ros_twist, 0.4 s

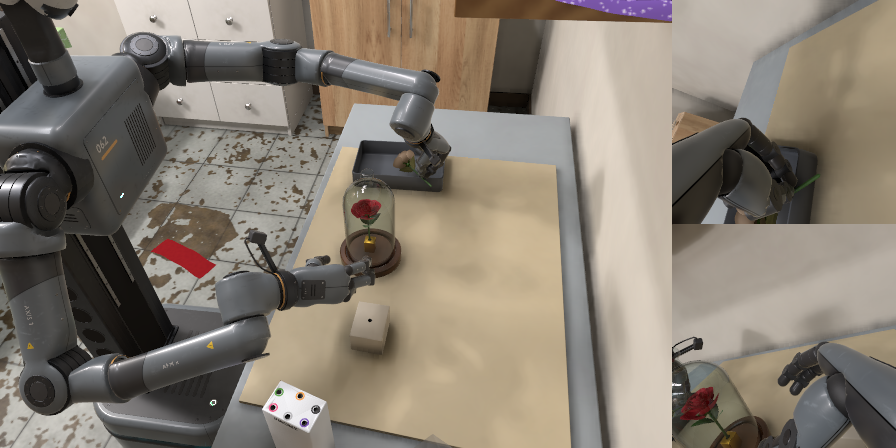R 562 -122 144, 15 84 -53, 99 -14 6, 60, tips 17 8 123, 27 85 124, 6 85 124, -13 41 66. L 689 244 71, -27 9 -96, -67 -73 12, 0, tips 15 -42 122, 24 -49 122, 6 -51 123, -14 -43 56. Base. Camera 711 -753 869, -17 70 -69, 98 17 -8

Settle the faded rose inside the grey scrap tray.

right_twist: {linear: {x: -0.001, y: -0.001, z: 0.000}, angular: {x: 0.00, y: 0.00, z: 0.00}}
right_gripper: {position: 0.060}
right_thumb: {thumb_x: 0.000, thumb_y: 0.000, thumb_z: 0.000}
right_index: {index_x: 0.000, index_y: 0.000, index_z: 0.000}
right_middle: {middle_x: 0.000, middle_y: 0.000, middle_z: 0.000}
right_ring: {ring_x: 0.000, ring_y: 0.000, ring_z: 0.000}
left_twist: {linear: {x: 0.002, y: -0.002, z: 0.001}, angular: {x: 0.00, y: 0.00, z: 0.00}}
left_gripper: {position: 0.000}
left_thumb: {thumb_x: -0.003, thumb_y: 0.003, thumb_z: -0.001}
left_index: {index_x: 0.000, index_y: -0.002, index_z: 0.000}
left_middle: {middle_x: 0.000, middle_y: 0.000, middle_z: 0.000}
left_ring: {ring_x: 0.000, ring_y: 0.000, ring_z: 0.000}
cmd_vel: {linear: {x: 0.000, y: 0.000}, angular: {z: 0.000}}
